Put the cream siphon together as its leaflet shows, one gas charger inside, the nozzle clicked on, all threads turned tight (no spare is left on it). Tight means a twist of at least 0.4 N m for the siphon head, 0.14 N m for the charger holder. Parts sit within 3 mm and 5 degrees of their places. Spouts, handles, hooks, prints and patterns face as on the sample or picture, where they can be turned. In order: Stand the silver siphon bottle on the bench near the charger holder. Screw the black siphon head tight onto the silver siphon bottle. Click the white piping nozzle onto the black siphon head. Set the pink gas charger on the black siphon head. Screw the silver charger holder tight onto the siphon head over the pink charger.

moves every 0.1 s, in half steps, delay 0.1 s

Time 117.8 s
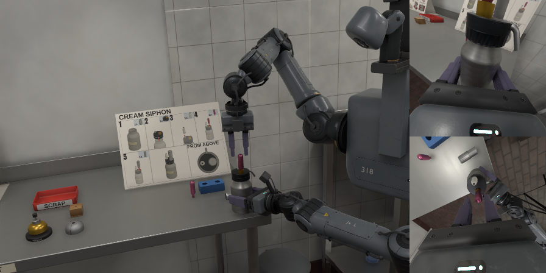C518 R517614548501600500600499497036e558541613 L516653555432514572573500568070e603639440

R419510504499478496506e473484455
R440540516500444490500
R465558527499420486503e463508483
R482560530496412484500e459522498
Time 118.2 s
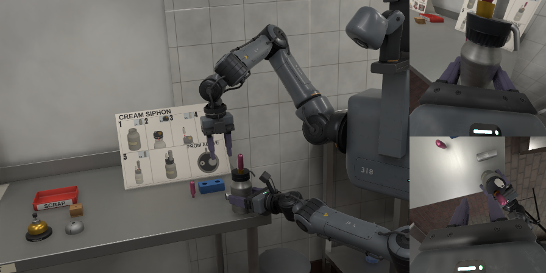C518 R503618551507600501596493526046e553537605 L516653555433514573573500568070e603639440

R493560532493412483500e468520501
R501560536492412481500
R510562537489412481500e478514501
R514562539484412482500e473528514
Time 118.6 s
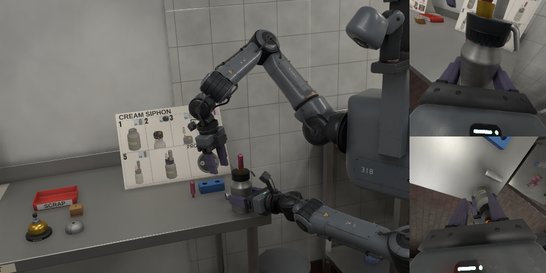C518 R502632558519598504557485581046e546541604 L516653555433514572573500568070e603639440

R515562541482414481503
R520564542480416480500
R521562539483430483500
R517558537487452489500
